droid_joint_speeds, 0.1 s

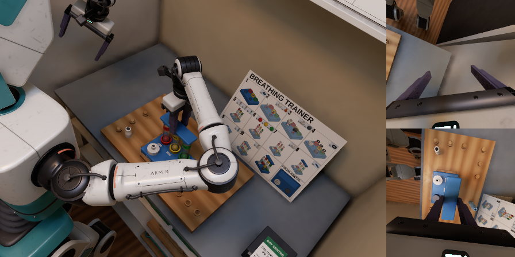R joints 109 54 -96 107 -78 95 -26, 436 -258 195, 1 0 -100, 98 -21 1, 43. L joints 139 8 -137 82 -47 95 -116, 453 194 272, -12 44 -89, -30 84 45, 128. Torso joints 334. Base. Camera -120 -554 993, 57 25 -78, 55 -82 14

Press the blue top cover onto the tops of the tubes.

[-0.04, -0.01, -0.01, -0.01, -0.03, -0.04, 0.00, 0.78, -0.01, -0.01, 0.00, -0.03, 0.00, 0.01, -0.01, 0.00, -0.002, 0.000, 0.000, 0.00]
